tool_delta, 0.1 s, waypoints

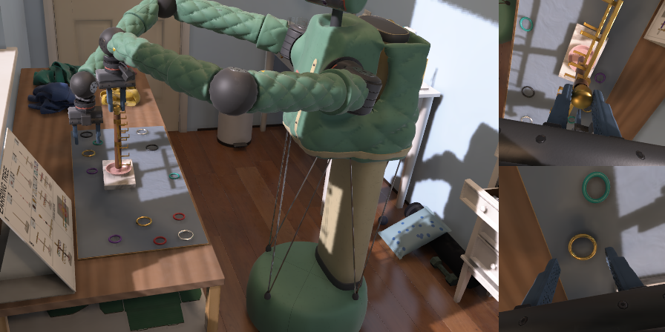R -499 909 1741, 0 100 0, 96 0 29, 62. L -360 712 1601, -1 100 0, -91 -1 -42, 26. Base. Camera 973, 4 49 87, 100 -8 0

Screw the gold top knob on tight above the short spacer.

R500500500500499500500 L499500499500500554492 B500500500
